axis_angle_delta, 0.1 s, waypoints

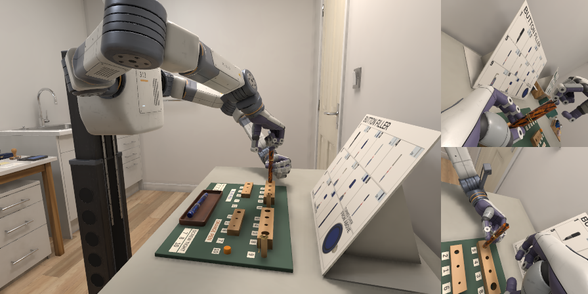R 532 -63 957, 0 -1 -100, 72 70 -1, 19, tips 16 23 107, 17 70 108, 6 44 74, -10 40 66, -21 39 60. L 549 33 888, -39 -92 1, -92 39 8, 9, tips 16 -33 125, 24 -56 126, 7 -57 125, -10 -43 56, -22 -41 51. Base. Camera 570 -825 1121, -22 96 -18, 97 22 -3

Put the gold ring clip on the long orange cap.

right position: 0.0 -0.5 -1.2; rotation: 0.05 0.00 1.00 9.7; gripper: 1.9; thumb: 0.0 0.0 0.0; index: 0.0 -0.2 0.0; middle: 0.0 -0.1 0.0; ring: 0.0 0.0 -0.1; little: 0.1 0.0 -0.1
left position: 0.0 0.1 0.1; rotation: -0.66 -0.75 0.01 0.5; gripper: 0.0; thumb: 0.4 -2.4 -0.9; index: -0.3 1.4 -0.6; middle: -0.1 1.0 -0.4; ring: 0.0 0.0 0.0; little: 0.0 0.0 0.0
base: 0.0 0.0 0.0
